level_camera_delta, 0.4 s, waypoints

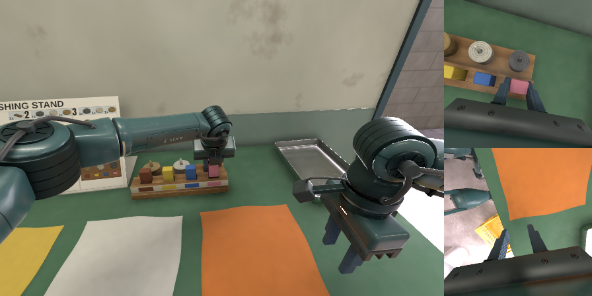R 199 334 204, 1 100 0, -10 0 99, 40. L -28 370 516, -6 87 49, 99 0 13, 32. Base. Head -6 31. Camera 467, 0 52 85, 100 0 0

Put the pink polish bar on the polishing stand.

L500507499500500500494 E500501
